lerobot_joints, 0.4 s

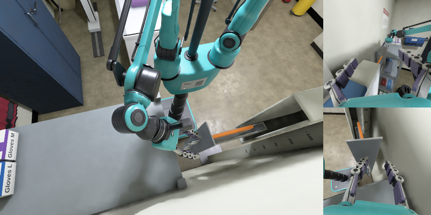R joints 29 10 109 48 93 87, 524 -233 121, 32 67 -67, 91 -43 0, 50. L joints 44 4 106 86 114 103, 438 241 296, 33 -94 -7, -90 -34 26, 116. Torso joints 506. Camera 569 -372 626, -37 13 -92, 26 97 3
{"right_j1.pos": 28.9, "right_j2.pos": 9.8, "right_j3.pos": 109.3, "right_j4.pos": 48.1, "right_j5.pos": 92.7, "right_j6.pos": 87.4, "right_grip.pos": 43, "left_j1.pos": 43.5, "left_j2.pos": 4.3, "left_j3.pos": 106.0, "left_j4.pos": 85.7, "left_j5.pos": 113.9, "left_j6.pos": 103.1, "left_grip.pos": 100, "t1.pos": 506.0}

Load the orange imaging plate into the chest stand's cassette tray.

{"right_j1.pos": 28.7, "right_j2.pos": 9.8, "right_j3.pos": 109.2, "right_j4.pos": 48.1, "right_j5.pos": 92.6, "right_j6.pos": 87.5, "right_grip.pos": 43, "left_j1.pos": 43.5, "left_j2.pos": 4.3, "left_j3.pos": 106.0, "left_j4.pos": 85.6, "left_j5.pos": 113.9, "left_j6.pos": 103.1, "left_grip.pos": 100, "t1.pos": 506.0}
